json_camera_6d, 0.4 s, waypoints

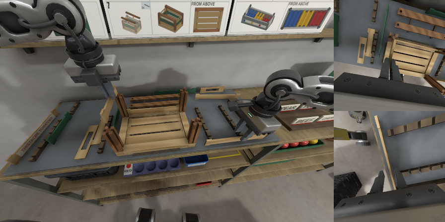R 279 85 417, 0 71 70, -12 -70 71, 29. L -185 -51 363, -2 59 81, 99 -9 9, 5. Base. Camera 426, 0 -71 -70
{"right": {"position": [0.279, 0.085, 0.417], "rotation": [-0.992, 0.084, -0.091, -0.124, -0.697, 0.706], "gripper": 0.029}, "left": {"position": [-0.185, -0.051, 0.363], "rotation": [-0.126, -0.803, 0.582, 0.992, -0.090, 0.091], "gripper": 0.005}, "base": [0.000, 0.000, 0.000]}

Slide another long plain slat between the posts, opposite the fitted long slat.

{"right": {"position": [0.277, 0.099, 0.432], "rotation": [-0.992, 0.084, -0.091, -0.123, -0.698, 0.706], "gripper": 0.029}, "left": {"position": [-0.186, -0.038, 0.378], "rotation": [-0.128, -0.798, 0.589, 0.992, -0.092, 0.091], "gripper": 0.000}, "base": [0.000, 0.000, 0.000]}
